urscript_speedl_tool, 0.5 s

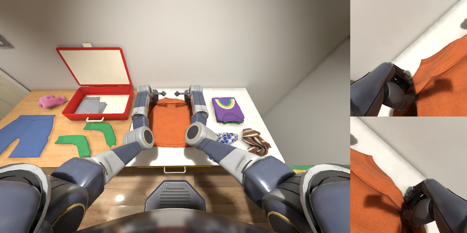R 89 653 602, 0 100 0, -9 0 100, 14, tips 15 34 124, 22 62 126, 4 64 125, -13 67 123, -29 69 110. L -145 653 603, 0 100 0, -9 0 -100, 17, tips 15 -32 124, 21 -63 126, 4 -64 125, -13 -67 122, -29 -68 111. Base. Head 0 54. Camera 1430, 0 81 58, 100 0 0

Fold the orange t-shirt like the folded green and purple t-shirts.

speedl(in_tool([-0.001, 0.012, 0.001, 0.00, 0.00, 0.00]), a=5) # right
rq_move(122) # right
set_thumb([0.002, -0.012, -0.004]) # right
set_index([-0.005, 0.020, -0.005]) # right
set_middle([0.000, 0.005, -0.001]) # right
set_ring([0.001, -0.005, -0.001]) # right
set_little([0.000, -0.004, 0.000]) # right
speedl(in_tool([0.000, -0.011, -0.001, 0.00, 0.00, 0.00]), a=5) # left
rq_move(135) # left
set_thumb([0.000, 0.005, -0.002]) # left
set_index([-0.001, -0.006, -0.001]) # left
set_middle([0.000, -0.008, -0.001]) # left
set_ring([0.001, -0.006, -0.002]) # left
set_little([-0.001, -0.002, -0.001]) # left
set_base([0.000, 0.000, 0.000])
set_head([0.00, 0.00])
